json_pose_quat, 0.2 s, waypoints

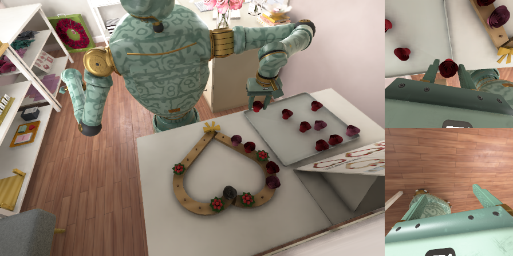R -88 -485 698, -18 -6 -98, -93 -32 19, 110. L 363 326 885, -1 0 -100, -24 -97 0, 46. Base. Camera 833 1 1398, -63 8 -77, 20 98 -6
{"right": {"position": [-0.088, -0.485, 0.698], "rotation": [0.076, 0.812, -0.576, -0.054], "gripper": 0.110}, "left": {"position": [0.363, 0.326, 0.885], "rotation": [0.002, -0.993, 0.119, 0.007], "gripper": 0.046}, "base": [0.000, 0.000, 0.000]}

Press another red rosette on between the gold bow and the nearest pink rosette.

{"left": {"position": [0.383, 0.278, 0.885], "rotation": [0.001, -0.998, 0.066, 0.005], "gripper": 0.034}}
